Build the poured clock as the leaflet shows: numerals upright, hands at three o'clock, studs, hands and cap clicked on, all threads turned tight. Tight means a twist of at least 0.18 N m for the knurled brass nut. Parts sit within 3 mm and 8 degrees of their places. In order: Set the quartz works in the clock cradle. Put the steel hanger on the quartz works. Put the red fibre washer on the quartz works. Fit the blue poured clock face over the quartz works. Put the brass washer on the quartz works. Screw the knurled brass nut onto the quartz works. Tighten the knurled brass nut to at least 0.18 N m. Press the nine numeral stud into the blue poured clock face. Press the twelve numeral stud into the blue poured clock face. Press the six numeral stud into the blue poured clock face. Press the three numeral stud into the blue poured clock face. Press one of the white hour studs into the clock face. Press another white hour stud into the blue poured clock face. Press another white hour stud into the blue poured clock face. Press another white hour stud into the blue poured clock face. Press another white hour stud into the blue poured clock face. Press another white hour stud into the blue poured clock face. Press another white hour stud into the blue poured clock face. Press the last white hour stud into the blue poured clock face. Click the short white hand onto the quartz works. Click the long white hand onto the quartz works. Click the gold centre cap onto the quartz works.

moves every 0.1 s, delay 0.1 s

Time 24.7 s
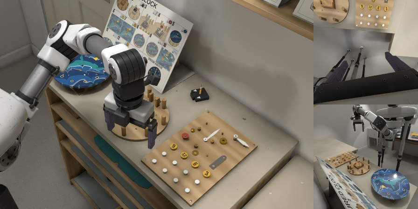C546 R486687403499600501588501452110e438662471

hold
B502497496
B507491485
B513482470
B519473457
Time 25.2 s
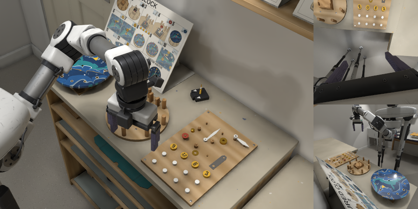C546 R492687399500600501586500449110e447662469

B523466447
B525463442
B525462440
B523465444
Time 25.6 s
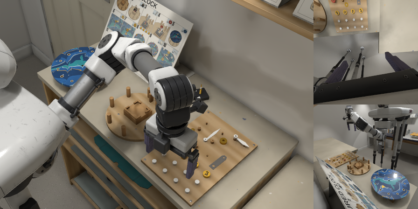C546 R517687378500600501576501435110e484662454

B520470451
B516477463
B510485476
hold
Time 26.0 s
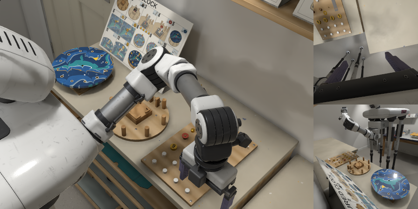C546 R531687361499600501568501427110e507661441

hold
hold
hold
hold
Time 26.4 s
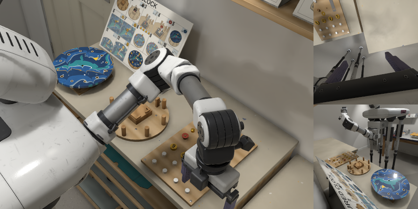C546 R531687361500600501568501427110e507661440

hold
hold
R501504507500492500466
R502508517500483500500
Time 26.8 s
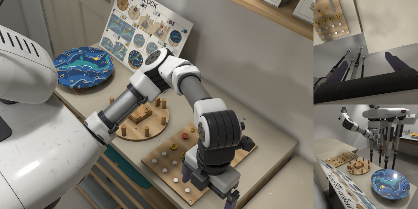C546 R531688361500600501571501429110e506661441

R502515532500476500500
R504521544500472500500
R505525552500471500500
R505526555500471500500
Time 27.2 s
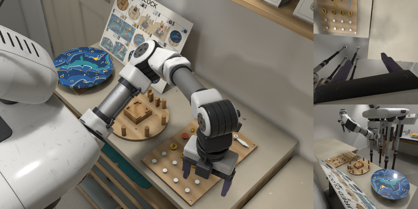C546 R533696379500600501592500462076e495664456

R505526556500471500500
R505526556500471500500
R505527556500472500500
R505527556500472500500
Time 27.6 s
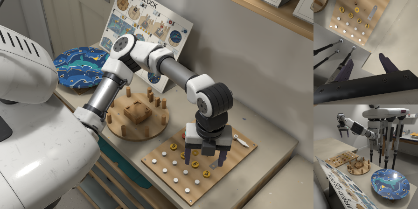C546 R535709405500600500600500509076e479671470

R505527556500471500500
R505527557501471500500
R505527557501471499500
R504526557501471499500
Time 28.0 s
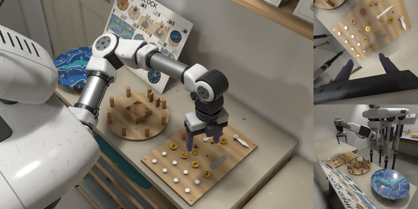C546 R537719427500600500589500546076e464676477

R505524557500471500500
R505521558500472500500
R506518560501472500500
R505514561501471500500
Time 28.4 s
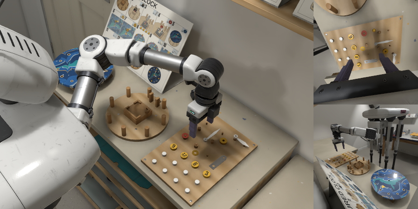C546 R539729452500600500562500579076e455680480

R505511561500471500500
R506510562501471499500
R506509562501471499500
R506509561501471500500
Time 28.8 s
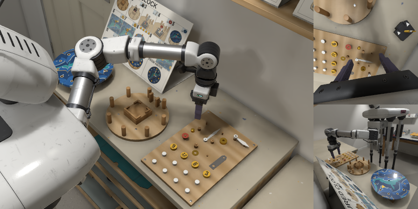C546 R541733478500600500523500597076e452682481

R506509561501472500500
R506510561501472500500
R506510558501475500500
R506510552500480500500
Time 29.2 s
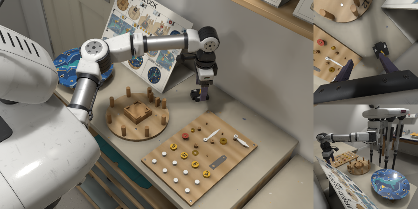C546 R544738504499600500482499598076e457685481

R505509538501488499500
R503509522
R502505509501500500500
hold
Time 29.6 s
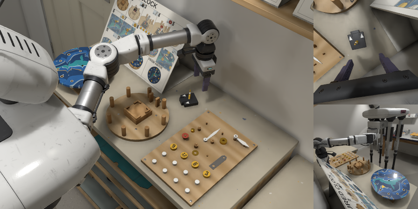C546 R545741516499600501471499596076e462688481

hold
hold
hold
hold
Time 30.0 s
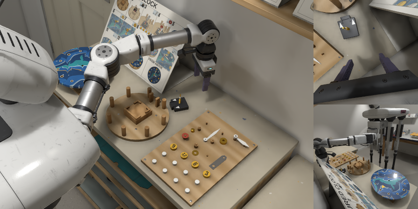C546 R545741516499600501472499596076e462688481

R496499496
R490498492
R481497486
R474497479
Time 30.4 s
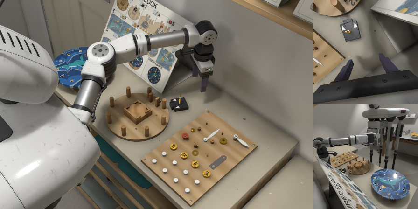C546 R539740511499600502472498596076e456687482

R470499476
R470501477
R478503484498500500500
R488505490498501499500
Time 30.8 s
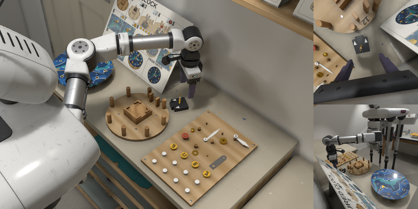C546 R529741503499600501472499596076e442685482

hold
hold
R499500500
hold
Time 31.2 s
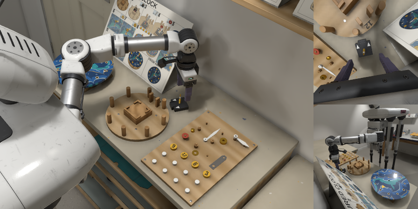C546 R528742502500600500472500596076e440686482

R499500500
R494501497499500501500
R489503494
R491508496
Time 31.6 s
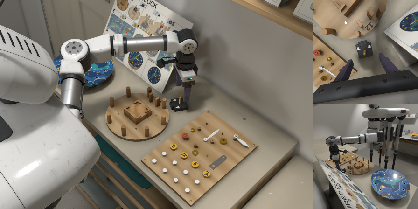C546 R525742501499600499472501596076e438686482

R497514498
R500525500
R500532500
R500527500
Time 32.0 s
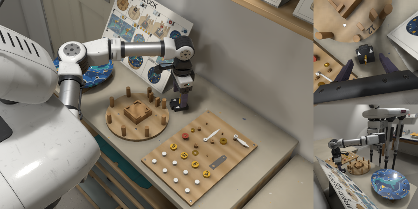C546 R524752501499600499472501596076e437690483

R500516500500500500468
R500507500
hold
hold
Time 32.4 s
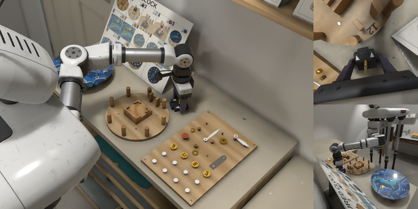C546 R524756501499600499472501596056e437692484

R500500500
hold
R500498500
R500488500
R500476500
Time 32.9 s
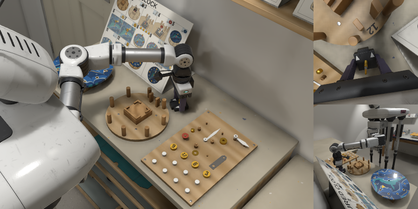C546 R525753501499600499472501596055e437691483

R500469500
R500469500500502500500
R497471499500514500500
R492473497500527500500
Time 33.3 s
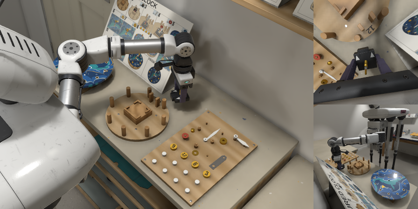C546 R524742500499600499481501598055e436685482

R483475494500538500500
R475478490500545500500
R468486487500548500500
R464494486500548500500
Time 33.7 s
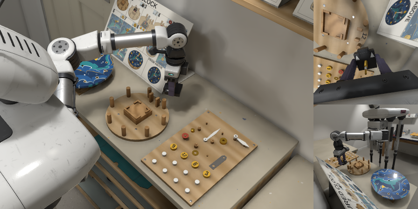C546 R514733497499600500542500591055e426684480

R463498486499548500500
R463499485499548500500
R464500485500549500500e465507489
R464502485500549500500e465502486
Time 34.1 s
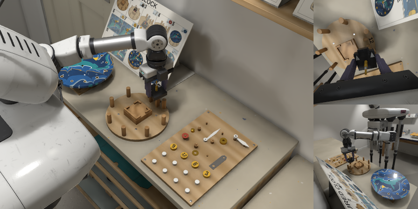C546 R498732490500600500591500541055e411688477

R465506486500548500500e467508486
R469510488499548501500e471513488
R480516492499548501500e480505490
R491519496500547500500e490506495
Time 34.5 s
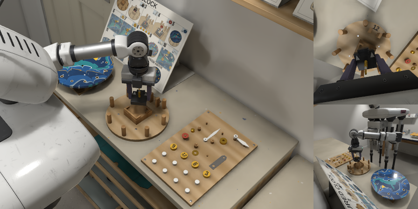C546 R486736485500600499596500471055e398691471

R497516499500543500500
R500510500500535500500
R500505500500520500500
hold
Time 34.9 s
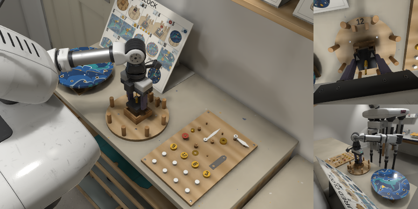C546 R485741485499600499570500429055e398696472

R500500500500501500500
hold
R500500500
hold
R500501500501500501500
R500503500501501501500
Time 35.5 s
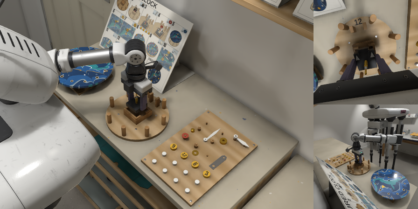C546 R485741485499600499569500428055e398695472

R500505500
R500506500
R500506500
R500505500
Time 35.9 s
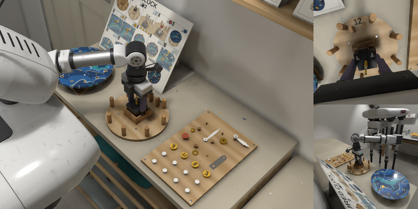C546 R485744485498600500569501427055e398696472

R500505500
R500506500
R500506500
R500500500
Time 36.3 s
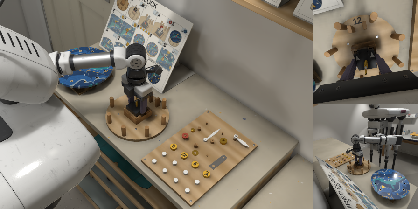C546 R485746485498600500569501427055e398697472

hold
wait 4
R500501501
hold
R500502502
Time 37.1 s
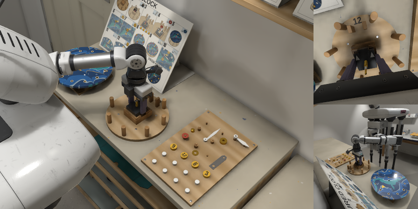C546 R485746485498600500569501427055e398697472

hold
R499502501
hold
R499502500
hold
R499502499
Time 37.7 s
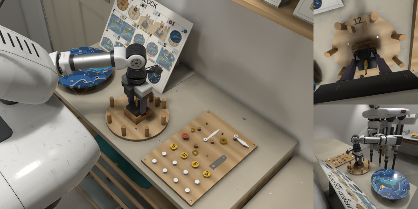C546 R485746485498600500569501427055e398697472

R500502499
hold
R501502500
R501502501
hold
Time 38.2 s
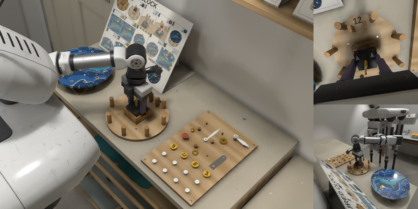C546 R485746485498600499569501427055e398697472

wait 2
R500502500
hold
R501502500500500500500
hold
R501502501
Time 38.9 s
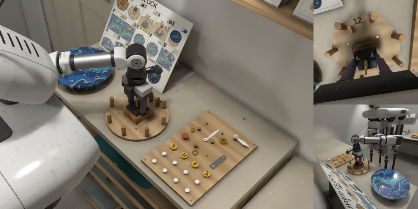C546 R485746485498600499569501427055e398697472

R500502502
R499502502
R498501501
R498499500
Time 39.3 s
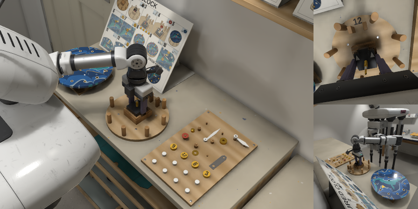C546 R485746486498600499569500427055e398698472

R498499499
hold
R499500498
R499500499
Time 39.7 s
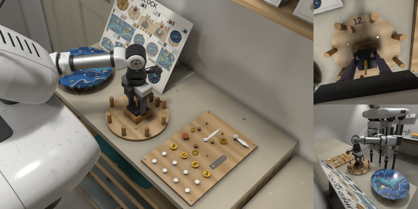C546 R485746485499600500569500427055e397698472

R500500499
hold
hold
hold
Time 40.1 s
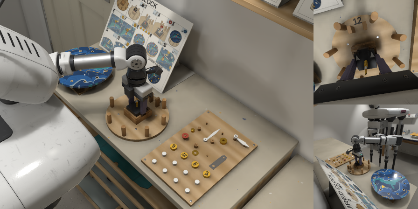C546 R485746485498600500569501427055e398698472

R500501500
R500503500
R500505500
R500505500
R500500500
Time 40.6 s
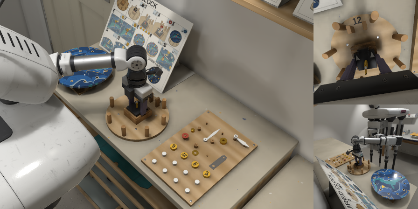C546 R485747485499600500569501427055e398698472

hold
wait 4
R500500500500500500515
hold
hold
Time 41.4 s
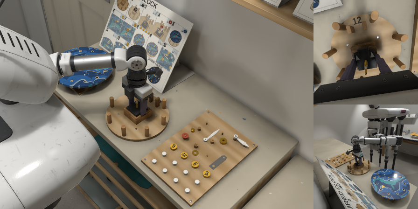C546 R485747485498600499569501427055e398698472

hold
hold
hold
hold
R500492500
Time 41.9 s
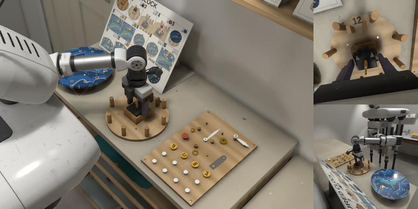C546 R485747485498600499569501427070e398698472

R500482500500500500461
R501469499
R502459498e503472497
R512461490e511459497
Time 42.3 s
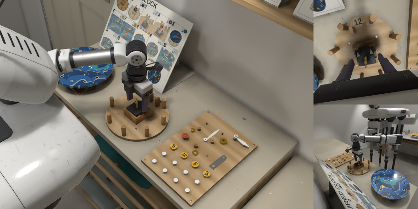C546 R486738485498600500569501427056e399691472

R526471478e521465503
R537489469500501500500e530480510
R542506465
R545514463
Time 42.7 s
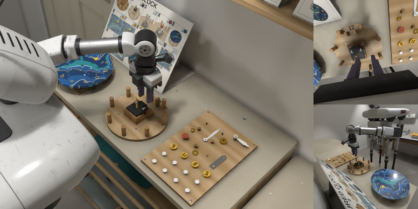C546 R497728475498600500568501427031e411680475

R545516462500500499500e547505517
R545516461e549508515
R544516462e552504511
R545516462499501499500e555500506
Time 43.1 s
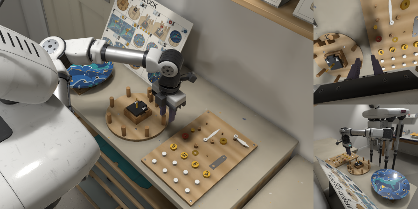C546 R517735459499600500568501427031e433682481

R545515462e555501503
R544516463
R544516463
R543515464500501499500
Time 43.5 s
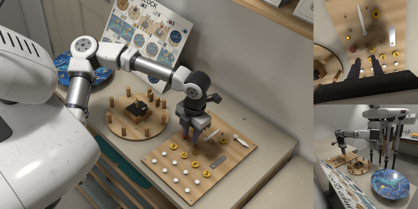C546 R538743441499600500567501426031e458682480

R540514467
R529513475
R517511486
R507507494
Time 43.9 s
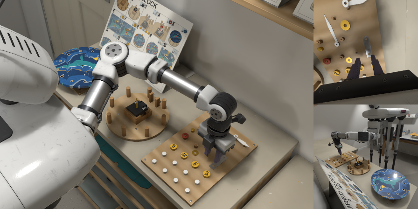C546 R550748430499600500567501426031e474684477

hold
R500500500
hold
hold
R500502501
